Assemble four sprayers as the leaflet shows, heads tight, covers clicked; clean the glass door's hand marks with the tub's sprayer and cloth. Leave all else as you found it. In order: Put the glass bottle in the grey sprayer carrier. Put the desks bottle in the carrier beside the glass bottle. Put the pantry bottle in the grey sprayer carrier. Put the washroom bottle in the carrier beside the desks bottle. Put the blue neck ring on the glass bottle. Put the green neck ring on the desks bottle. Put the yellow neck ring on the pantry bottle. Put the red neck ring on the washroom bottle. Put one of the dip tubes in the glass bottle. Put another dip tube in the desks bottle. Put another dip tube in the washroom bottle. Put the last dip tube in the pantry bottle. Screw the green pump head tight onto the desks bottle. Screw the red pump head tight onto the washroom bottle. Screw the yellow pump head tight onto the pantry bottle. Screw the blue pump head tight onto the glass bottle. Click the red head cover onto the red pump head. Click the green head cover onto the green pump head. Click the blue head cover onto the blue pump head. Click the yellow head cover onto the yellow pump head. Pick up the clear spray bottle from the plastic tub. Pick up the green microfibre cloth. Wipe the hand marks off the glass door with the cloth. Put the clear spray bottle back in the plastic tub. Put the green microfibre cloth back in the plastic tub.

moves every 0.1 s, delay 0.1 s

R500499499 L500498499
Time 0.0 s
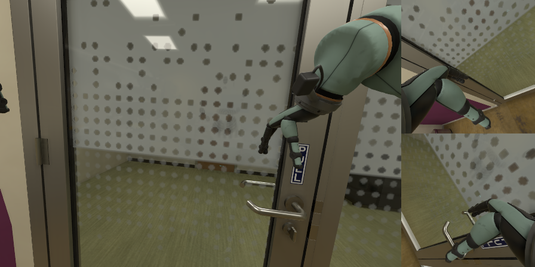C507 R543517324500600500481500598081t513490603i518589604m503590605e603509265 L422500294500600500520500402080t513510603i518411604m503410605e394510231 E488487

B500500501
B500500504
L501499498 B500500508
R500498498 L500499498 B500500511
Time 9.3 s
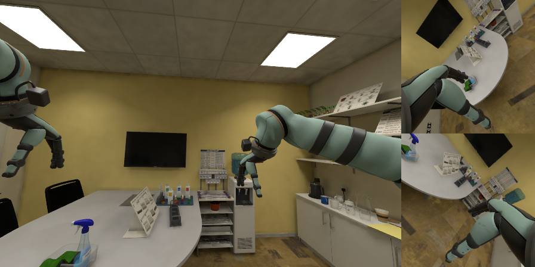C494 R535528355500600500479500598081t513490603i518589604m503590605e592515288 L415511324500600501521501402080t513510603i518411604m503410605e395515250 E488487

R500486500500500500500e498479497 L500486500e501483500
R500491500e499484498 L500491500500500500500e499488500
R500496500e499493500 L500497500
hold
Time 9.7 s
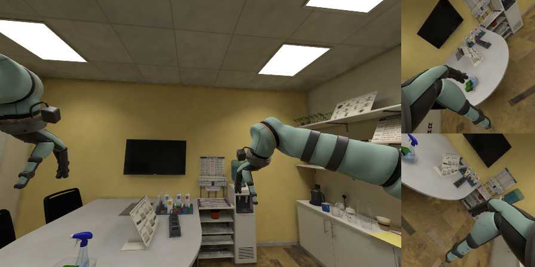C492 R534531361500600500479500598081t513490603i518589604m503590605e590516291 L414515329500600500521500402080t513510603i518411604m503410605e394518254 E488487

R500499500 L500498500500500500500
R500497499500500500500
hold
R501497497
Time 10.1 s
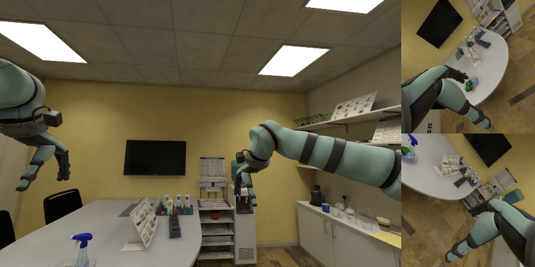C492 R534532361500600500479500598081t513490603i518589604m503590605e590516291 L414516330500600500521500402080t513510603i518411604m503410605e394518255 E488487

R500500498499500501500
R497505500498500503500
R493512502496500505500
R490520504494501508500
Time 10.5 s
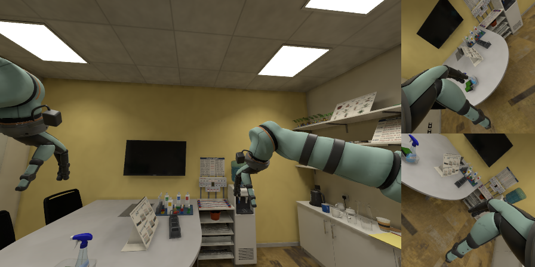C492 R533533362498600498479501598081t513490603i518589604m503590605e590516292 L414515330500600500521500402080t513510603i518411604m503410605e394518255 E488487

R486528505492501510500
R484534505489502513500
R481539504486504516500e502521515
R479544502484505519500e503523515
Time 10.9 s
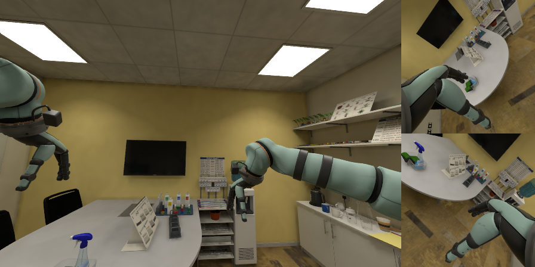C492 R527546364483598486480511597081t513490603i518589604m503590605e590523297 L414515330500600500521500402080t513510603i518411604m503410605e394518255 E488487

R479547501481508522500
R479549500478511525500
R480551499474514527500
R482551499471519528500
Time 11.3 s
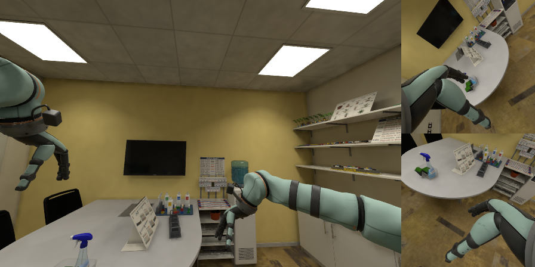C492 R516567364451579463485533593081t513490603i518589604m503590605e593535304 L414515330500600500521500402080t513510603i518411604m503410605e394518255 E488487

R481544500467524531500
R467508503465528541500
R454457507464530551500e500528507
R458426513460531555500
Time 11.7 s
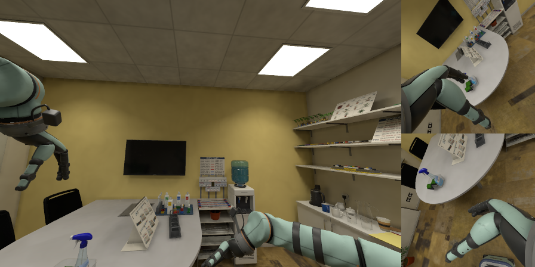C492 R503580365410522462487568572081t513490603i518589604m503590605e596553308 L414515330500600500521500402080t513510603i518411604m503410605e393518254 E488487

R474420519453530556500
R493430524446527557500
R511449529440523557500
R522471530436520555500
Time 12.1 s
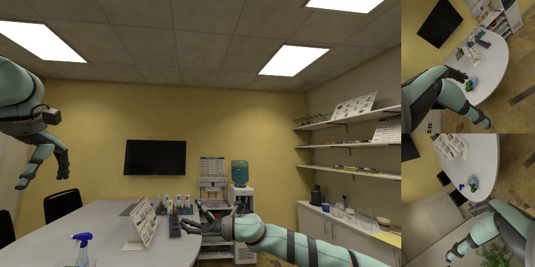C492 R492546376424439522445578530081t513490603i518589604m503590605e595560311 L414515330500600500521500402080t513510603i518411604m503410605e394518254 E488487

R526493525434517553500
R526513516434515550500e493526504
R525531508434514546500e495527502
R527545501437515542500e497526500
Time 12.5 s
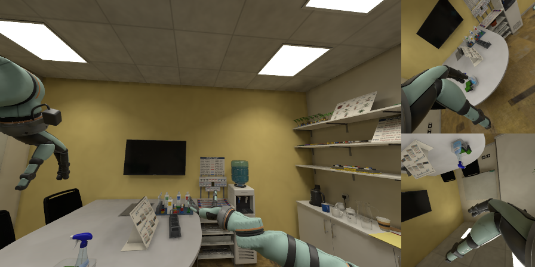C492 R505543389488465593403522495081t513490603i518589604m503590605e592570313 L414515330500600500521500402080t513510603i518411604m503410605e394518254 E488487

R531553496442518537500e501524497
R532553491447521532500e504521495
R531549486453522528500e504519495
R530545481458523524500e505519494
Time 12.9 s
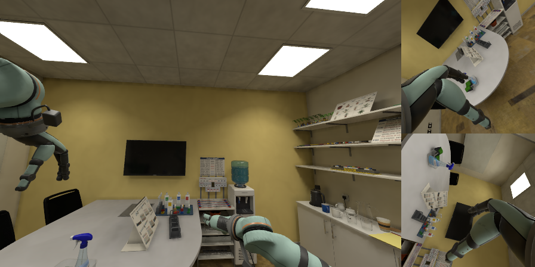C492 R518569389508552585408471527081t513490603i518589604m503590605e594581311 L414515330500600500521500402080t513510603i518411604m503410605e394518254 E488487

R531541480463524520500e505517493
R532536480467524516500e506515492
R531531480472523512500e506513492
R528526482477521509500e506511492
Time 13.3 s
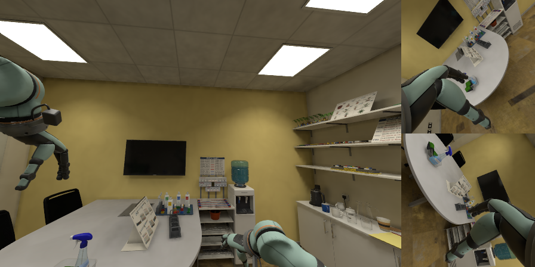C492 R532589379507592539436474572081t513490603i518589604m503590605e597588307 L414515330500600500521500402080t513510603i518411604m503410605e394518254 E488487

R524520484481518507500e504509494
R520515486484515505500e503507495
R516512488488512503500e503505496
R511507491492509502500e502503497
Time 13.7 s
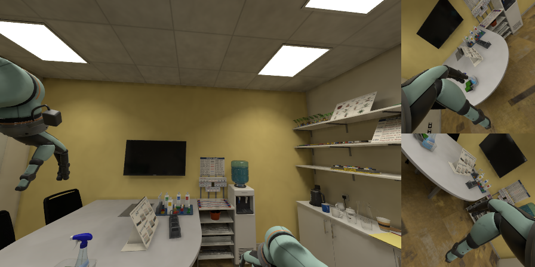C492 R542599372502599512459490591081t513490603i518589604m503590605e600593304 L414515330500600500521500402080t513510603i518411604m503410605e394518255 E488487

R507504494495506501500e500502499
R503500497e499501501
R501499498499501500500
hold
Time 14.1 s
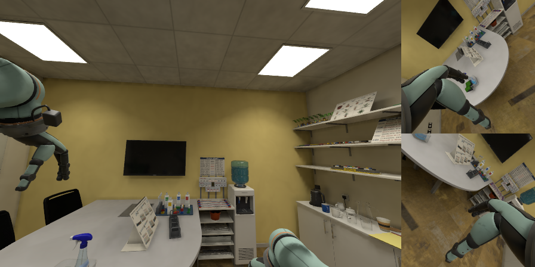C492 R546603369500600500470500595081t513490603i518589604m503590605e601594302 L414515330500600500521500402080t513510603i518411604m503410605e394518255 E488487

hold
hold
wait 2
R499497498
R499496498
